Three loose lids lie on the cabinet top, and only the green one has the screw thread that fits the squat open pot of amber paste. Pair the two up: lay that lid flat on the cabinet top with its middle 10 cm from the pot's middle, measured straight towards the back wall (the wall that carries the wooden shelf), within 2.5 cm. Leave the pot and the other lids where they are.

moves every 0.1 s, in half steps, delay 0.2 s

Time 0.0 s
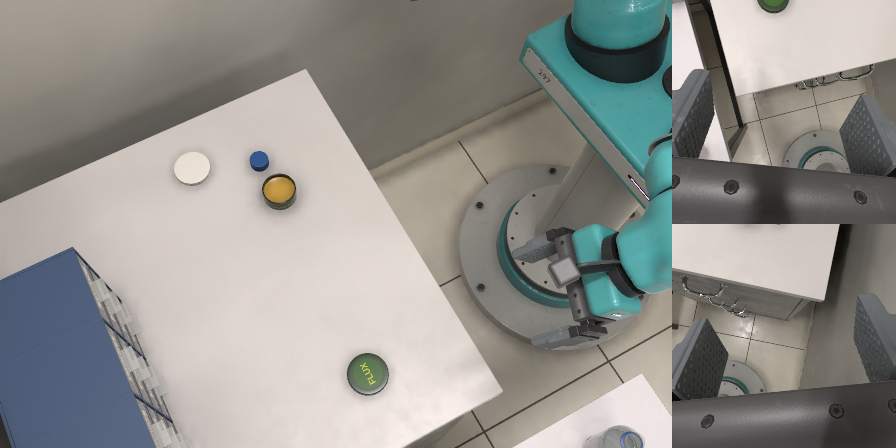C567 R516696427443572460429482568094 L554706314436576494491500600094

hold
L488506498500498500500
L472516495500496500500
L458524493500494500500
L452528491500490500500
L449532490500488500500
L455530490499488502500
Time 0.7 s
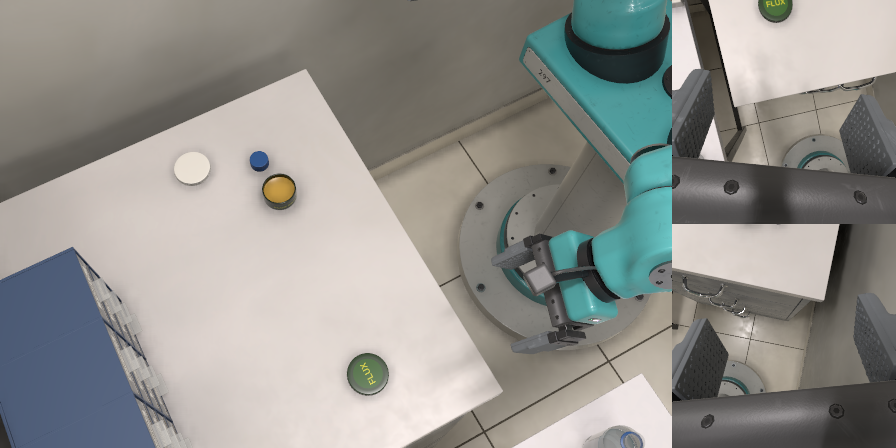C567 R516696427443572460429482568094 L548710313436576492488500599094

L457528491499488502500
L459528491499488502500
L453532490499488502500
L444540485502484501500
L432552483502480501500
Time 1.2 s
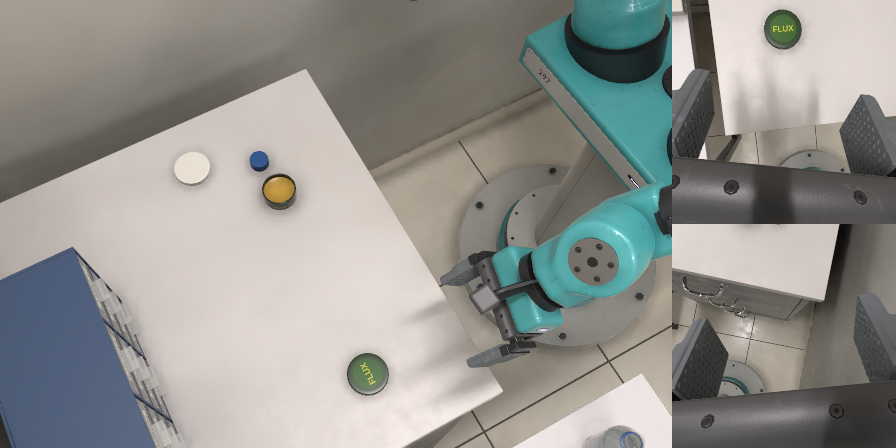C567 R516696427443572460429482568094 L535718311437576484476501597094

L426558481499478502500
L433558481499480502500
L439556481500484500500
L449550482500488500500
L461540486
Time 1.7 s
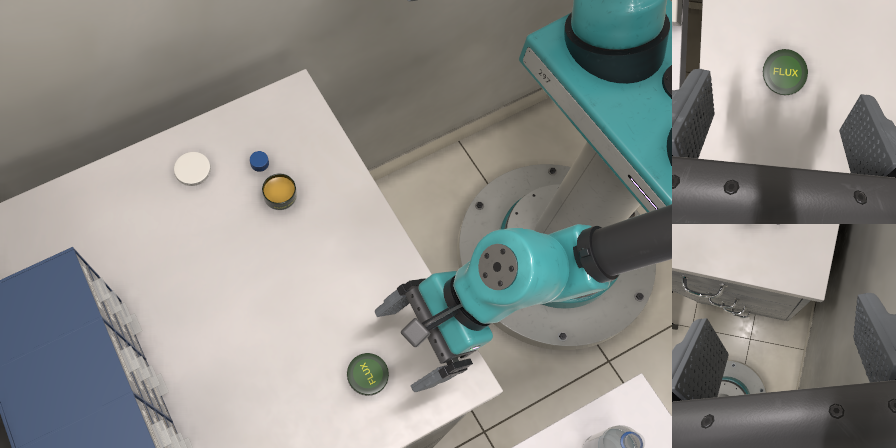C567 R516696427443572460429482568094 L519732307441576475461500592094

L476528490499498502500
L489512496
hold
L500498500
hold
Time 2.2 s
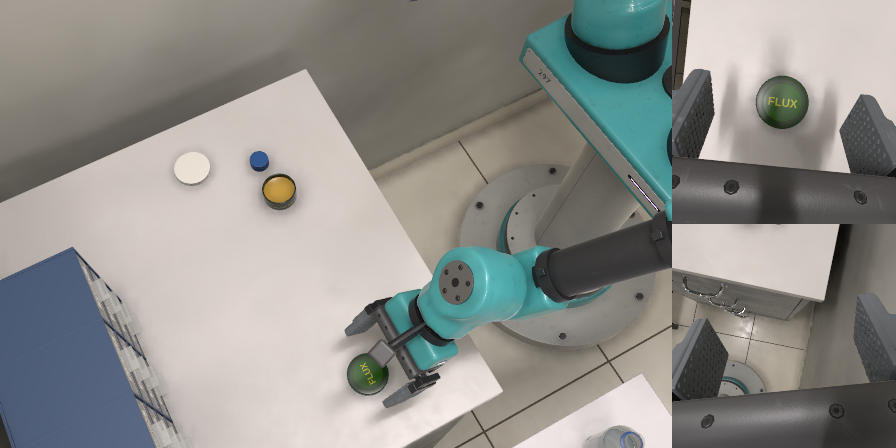C567 R516696427443572460429482568094 L510741304442576471456500590094

L498506499500500500484
L492524500
L485544500
L483562501
L485566502
L489556501
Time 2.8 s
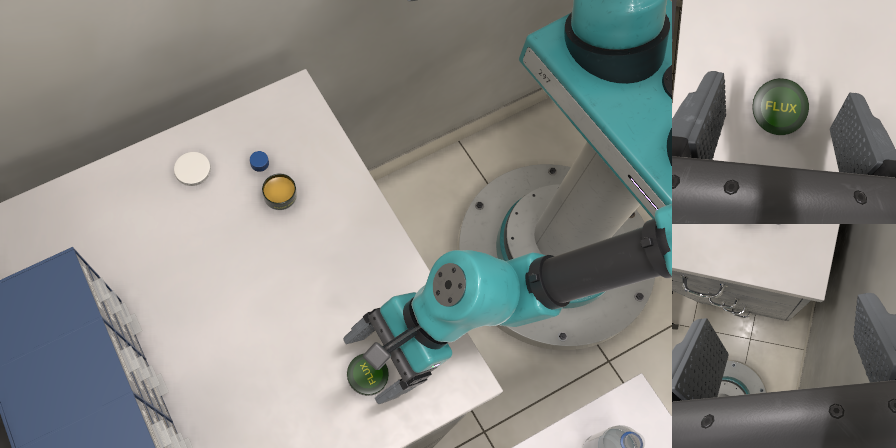C567 R516696427443572460429482568094 L508746304442576471456500590078

L496536501
L498522499
L499512502
L500504500
hold
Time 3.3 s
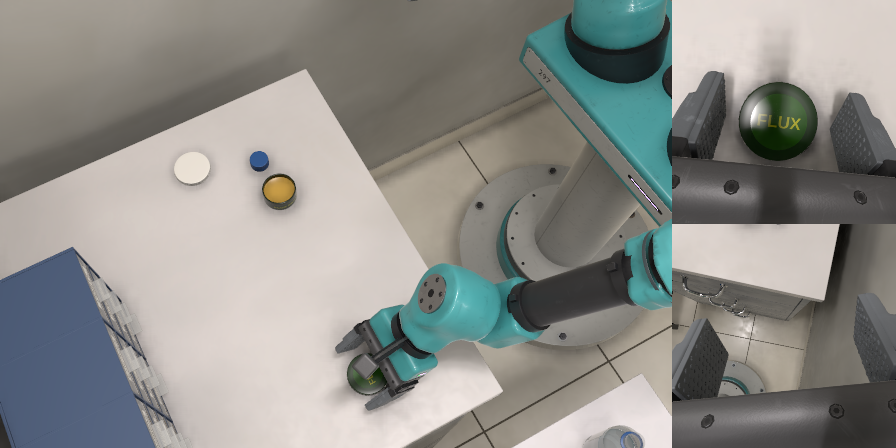C567 R516696427443572460429482568094 L506759304442576471456500590078

hold
L500500500500500500476
hold
hold
hold
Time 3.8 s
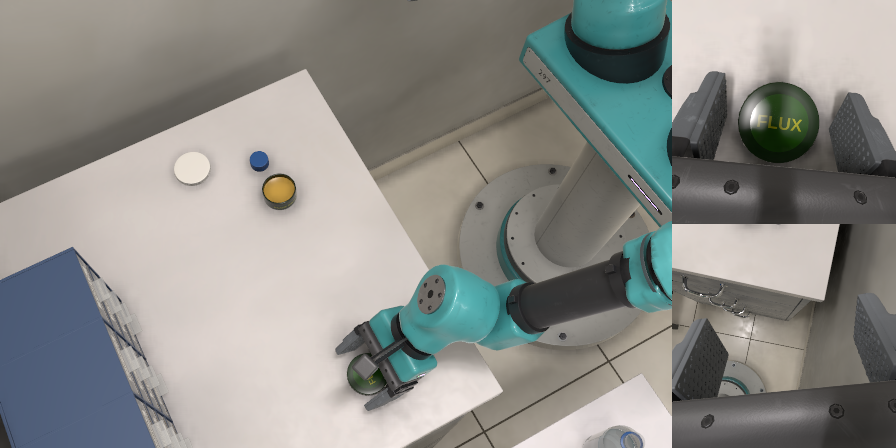C567 R516696427443572460429482568094 L506759304442576471456500590072

hold
hold
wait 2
L497482501
L494464506
L483452522
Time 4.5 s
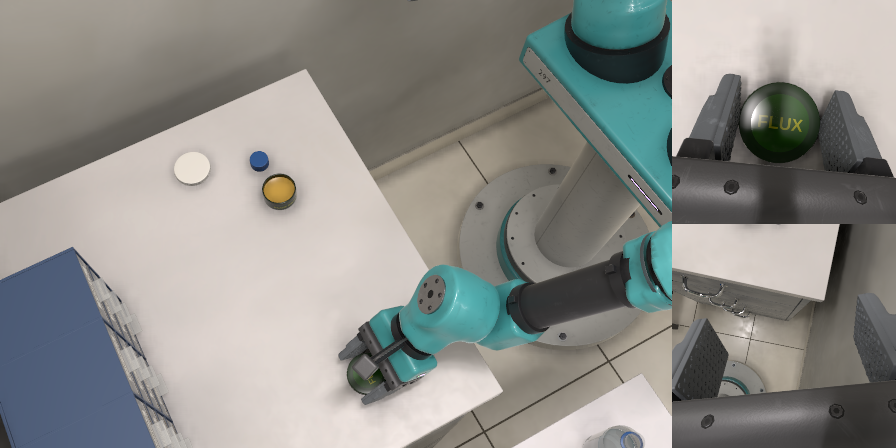C567 R516696427443572460429482568094 L506759304442576471456500590058

L467450538500502500500
L449456557500506500500
L439470569500508500500
L432480577500510500500
L429488580500512500500
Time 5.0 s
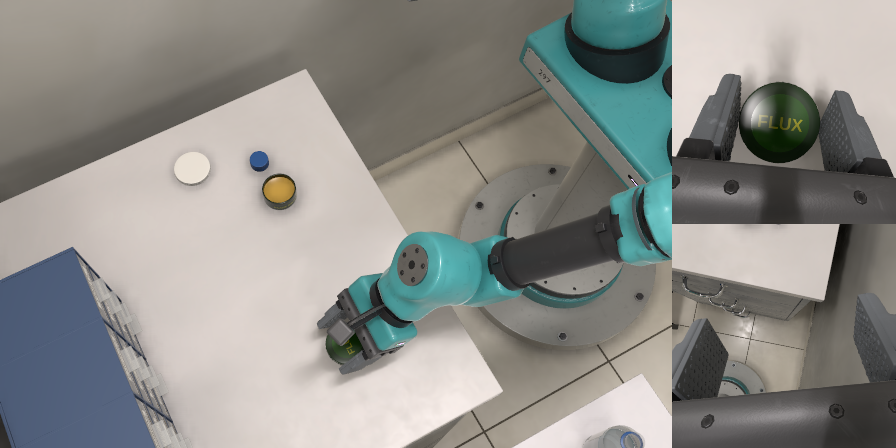C567 R516696427443572460429482568094 L497747314441576473459500591058

L429492579500512500500
L427496580500512500500
L429500579500512500505
L429504580500512500500
L429506579498510499500
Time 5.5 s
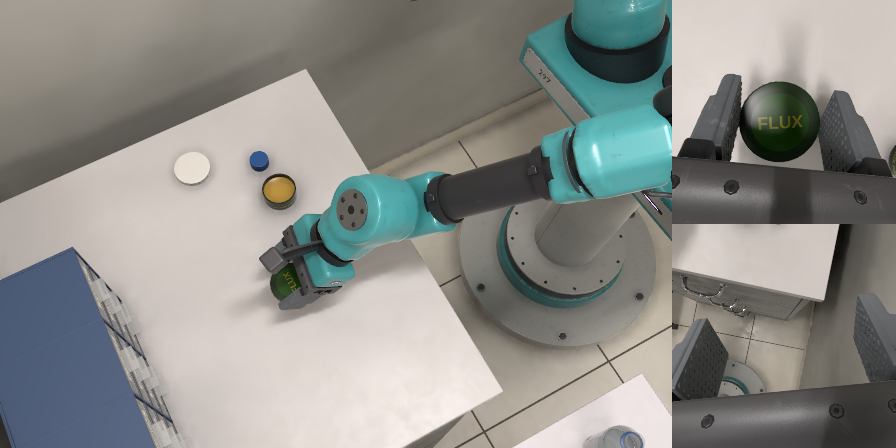C567 R516696427443572460429482568094 L477745335439576480469500595057

L429510579498510499500
L430518577499510502500
L436526572499510502500
L448536559500506500500
L459544544
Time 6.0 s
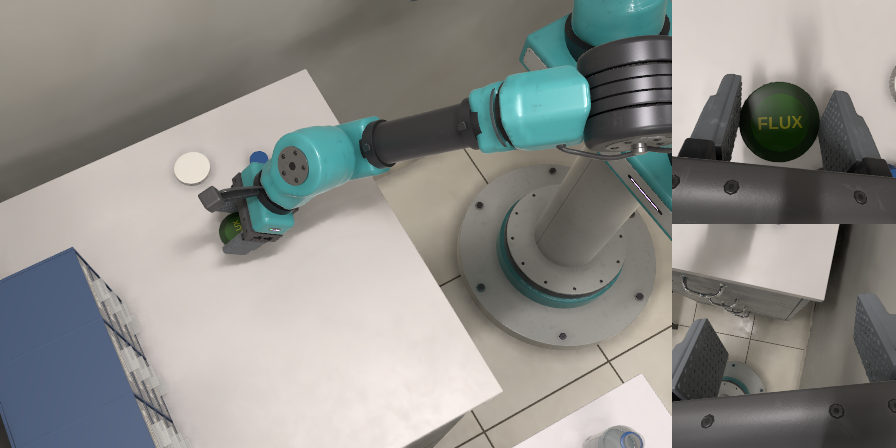C567 R516696427443572460429482568094 L458748357437576486479500598057

L476542524500502500500
L490534512
L497522501
L500516500
hold
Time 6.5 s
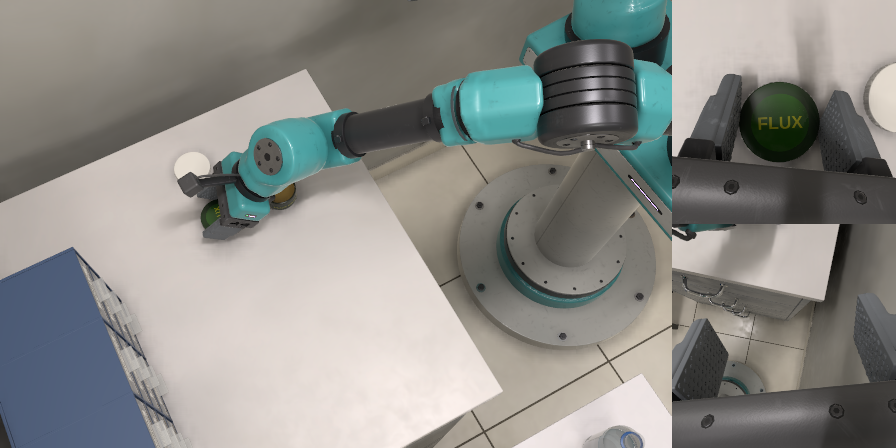C567 R516696427443572460429482568094 L450758365437576488481500598057

hold
hold
L500502500500500500537
hold
hold
hold
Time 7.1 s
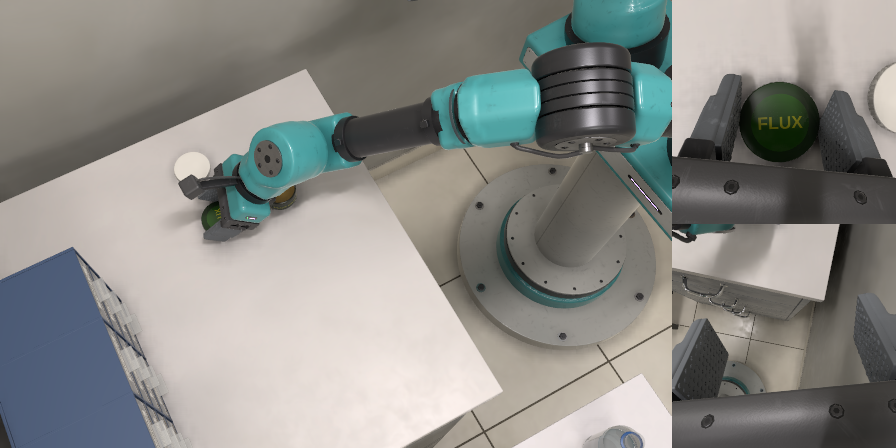C567 R516696427443572460429482568094 L450759365437576488481500598059

hold
hold
hold
hold
L502488501
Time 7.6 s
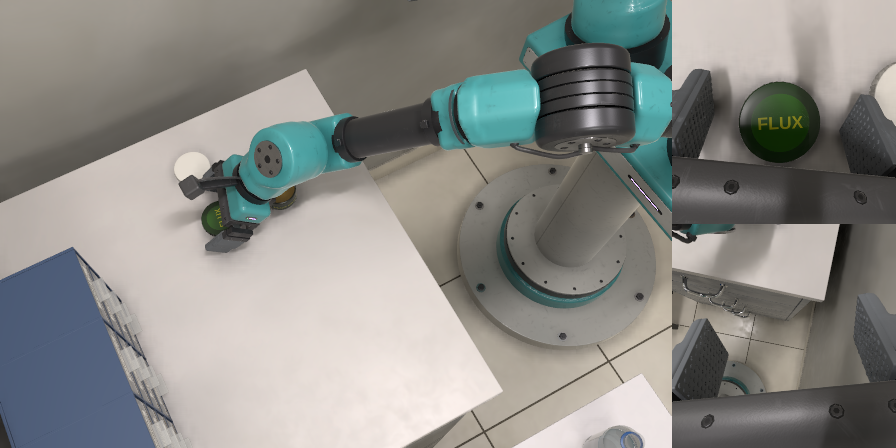C567 R516696427443572460429482568094 L450760365437576488481500598094

L504466501
L512442502
L526424504
L541414509
L553414510
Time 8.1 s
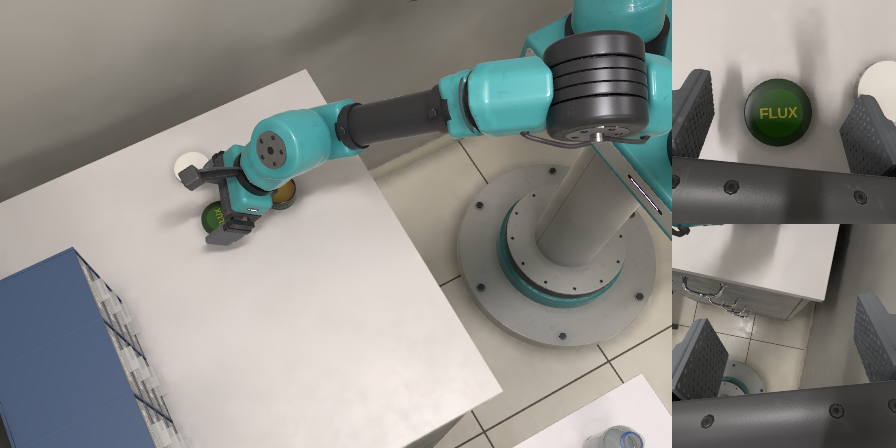C567 R516696427443572460429482568094 L452750366437576488481500598094

L560424510
L561434513
L547454510
L522480505
L504498501
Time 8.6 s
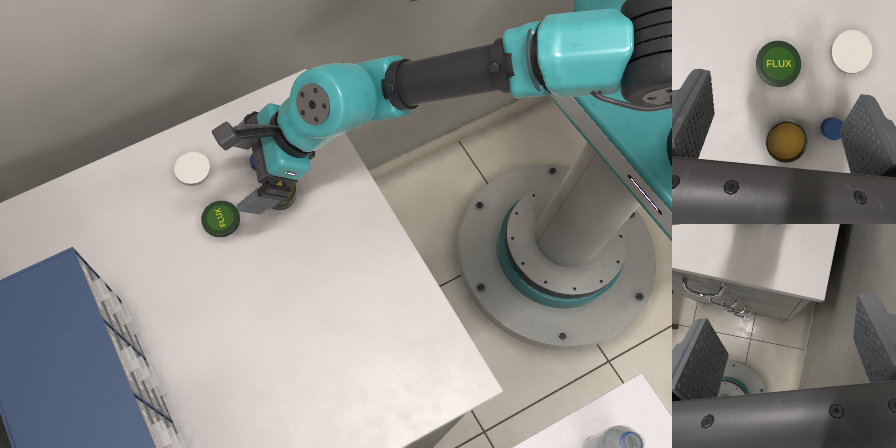C567 R516696427443572460429482568094 L467729369436576488481500598094

hold
hold
hold
L500500500
hold
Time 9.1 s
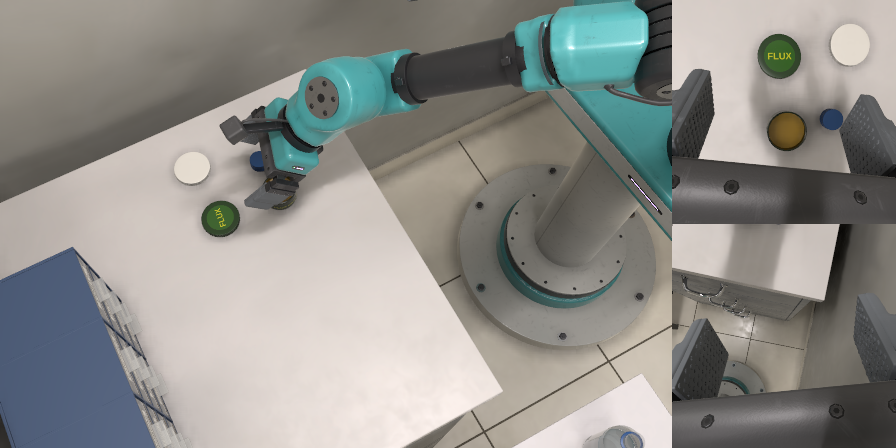C567 R516696427443572460429482568094 L469728369437576488481500598094

hold
hold
hold
hold
hold
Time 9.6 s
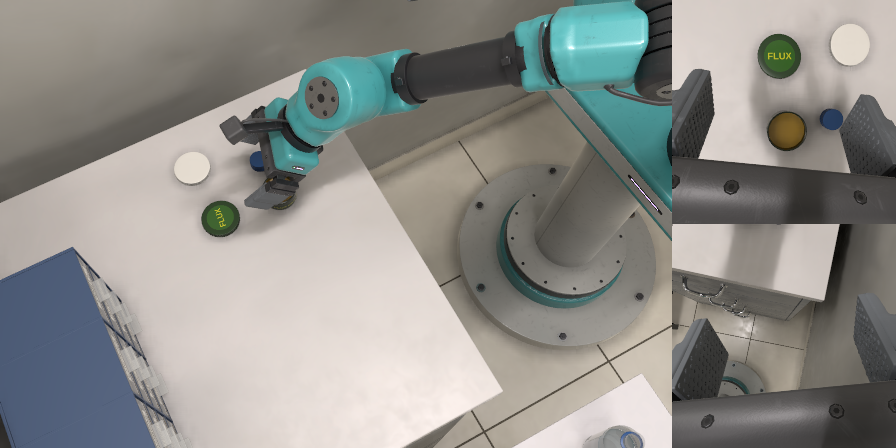C567 R516696427443572460429482568094 L469728369437576488481500598094

done
